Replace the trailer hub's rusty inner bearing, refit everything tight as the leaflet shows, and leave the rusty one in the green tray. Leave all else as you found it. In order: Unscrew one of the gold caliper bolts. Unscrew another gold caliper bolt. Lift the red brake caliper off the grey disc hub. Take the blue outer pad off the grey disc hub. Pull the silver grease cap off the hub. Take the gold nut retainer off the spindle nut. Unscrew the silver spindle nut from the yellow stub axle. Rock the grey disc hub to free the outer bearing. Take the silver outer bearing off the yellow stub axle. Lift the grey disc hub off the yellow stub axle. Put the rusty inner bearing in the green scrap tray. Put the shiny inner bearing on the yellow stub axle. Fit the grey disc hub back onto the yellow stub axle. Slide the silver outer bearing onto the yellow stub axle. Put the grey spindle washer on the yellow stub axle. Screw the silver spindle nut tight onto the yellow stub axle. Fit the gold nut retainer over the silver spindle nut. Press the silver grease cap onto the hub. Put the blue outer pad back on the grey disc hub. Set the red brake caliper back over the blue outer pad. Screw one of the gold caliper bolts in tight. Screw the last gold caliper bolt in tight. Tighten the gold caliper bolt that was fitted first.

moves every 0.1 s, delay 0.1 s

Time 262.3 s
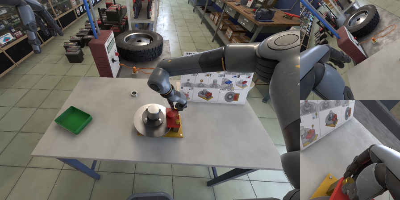C548 R535630353500600500598500522010t517535623i525561624m506561624r486543556e577536312 L425544349501600500503500400096t517513622i529394623m506393625r482393621e379549267 E498549

R501501500500445501500t502526489i499487495m500487493
R501501500500446501500t502525490
R502500499501446501500i499488496m500488494e531482479
R502500499501446501500t502524490i499489496
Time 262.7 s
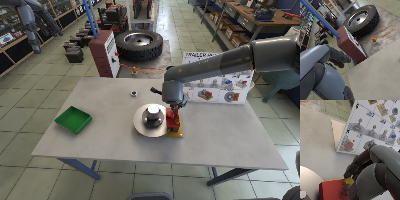C548 R535631353500600500549500587010t517534623i525561624m506561624r486543556e589528305 L425544349500600500503500400096t517513622i529394623m506393625r482393621e379549267 E498549

R502500500500446501500
R502500500500448501500
R501500500500452501500t502520493i499491497m500490495e516490482
R501500501501467501500t501508498i500496499m500496498
